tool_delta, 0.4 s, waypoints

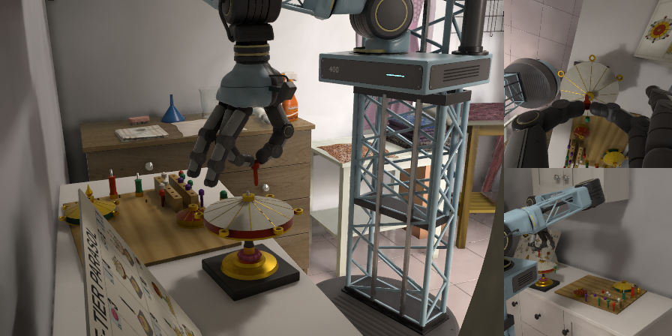R 0 253 838, 1 100 0, -83 1 -56, 7, tips 0 -17 158, 30 106 170, 0 13 160, -30 105 171. Base. Camera 1283, -1 30 95, 100 2 0

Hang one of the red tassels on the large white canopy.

R574506541500500502493t500502499i500500500m500497498r500500500 B500500500
